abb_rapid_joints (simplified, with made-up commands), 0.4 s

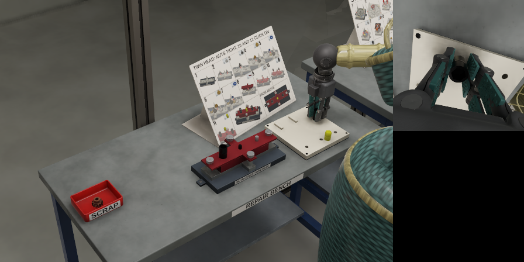R joints 122 79 54 118 -87 -84 -46, 594 -466 47, 0 0 -100, -99 11 0, 24. Torso joints 611. Base. Camera -318 967 1211, 59 -54 -60, -68 -73 0
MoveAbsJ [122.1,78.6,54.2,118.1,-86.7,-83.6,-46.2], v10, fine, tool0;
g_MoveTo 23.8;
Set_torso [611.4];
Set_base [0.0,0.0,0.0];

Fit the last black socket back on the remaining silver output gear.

MoveAbsJ [122.5,78.5,54.4,118.0,-86.3,-84.1,-46.2], v10, fine, tool0;
g_MoveTo 0.0;
